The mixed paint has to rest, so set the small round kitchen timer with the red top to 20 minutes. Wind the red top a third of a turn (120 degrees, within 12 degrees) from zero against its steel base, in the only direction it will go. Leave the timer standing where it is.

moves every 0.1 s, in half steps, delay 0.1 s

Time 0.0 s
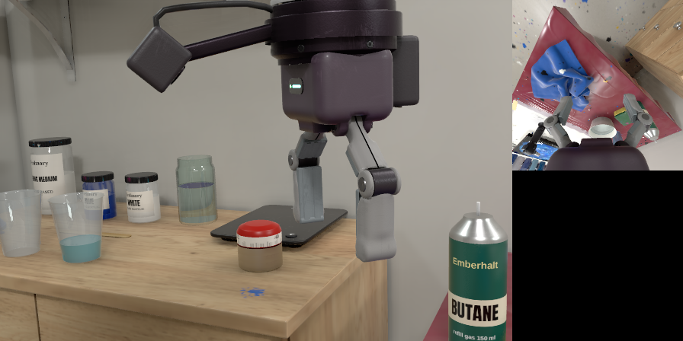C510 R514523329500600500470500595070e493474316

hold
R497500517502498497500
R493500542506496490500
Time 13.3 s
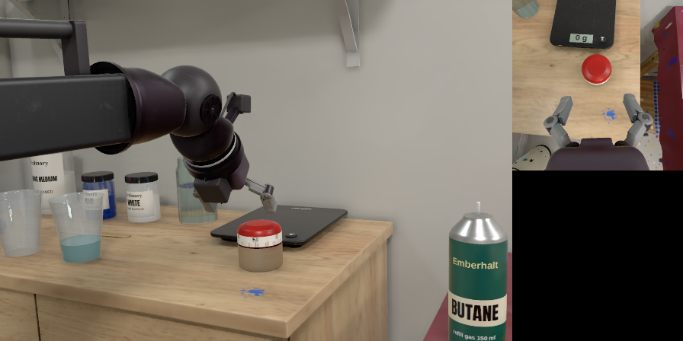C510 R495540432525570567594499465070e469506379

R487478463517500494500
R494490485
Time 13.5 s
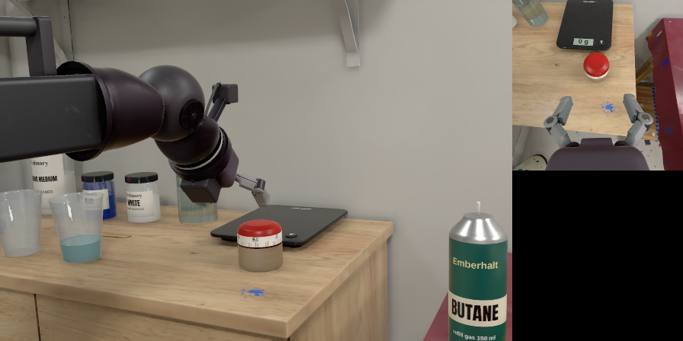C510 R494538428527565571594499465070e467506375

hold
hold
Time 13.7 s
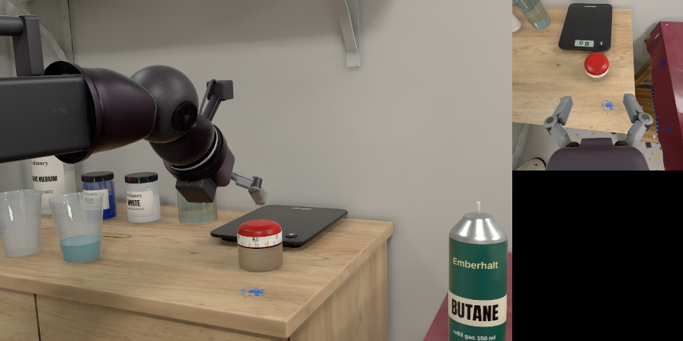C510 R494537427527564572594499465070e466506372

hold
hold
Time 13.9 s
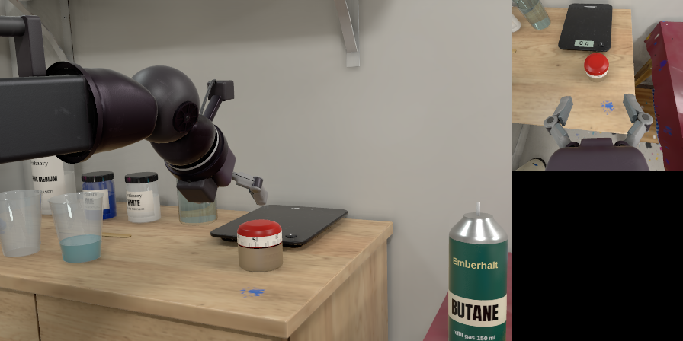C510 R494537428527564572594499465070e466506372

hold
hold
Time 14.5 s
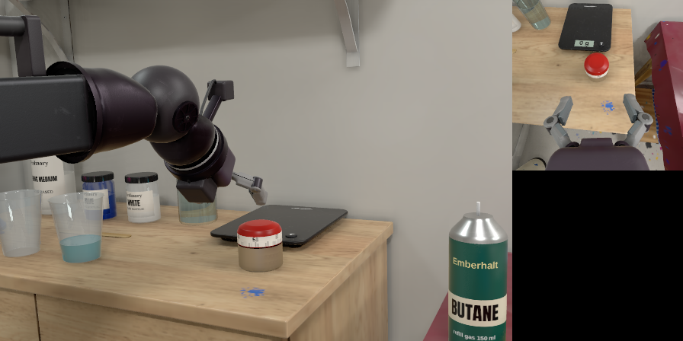C510 R494537428527564572594500465070e466506372

hold
hold
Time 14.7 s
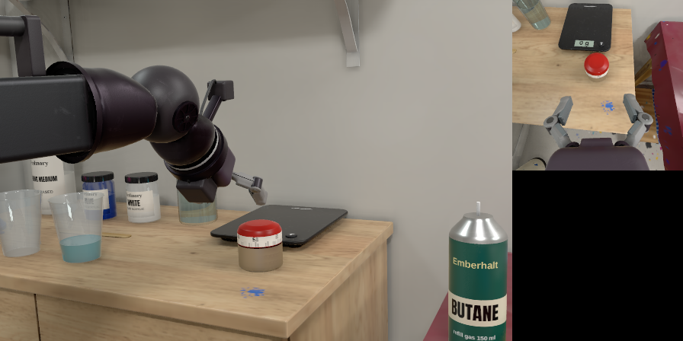C510 R494537428527564572594500465070e466506372

hold
hold
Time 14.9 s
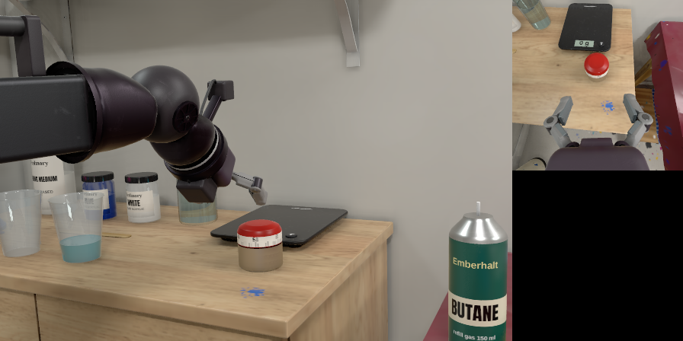C510 R494537428527564572594500465070e466506372

hold
hold
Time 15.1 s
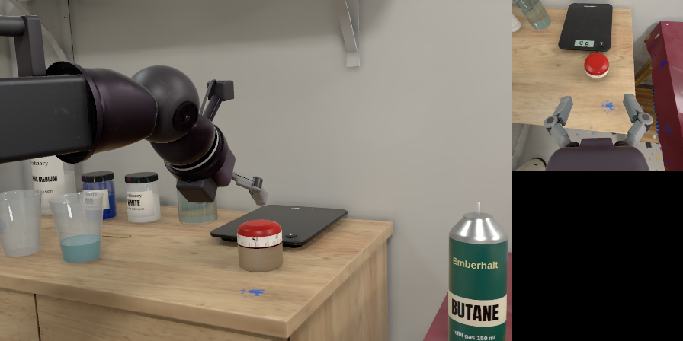C510 R494537428527564572594500465070e466506372

done
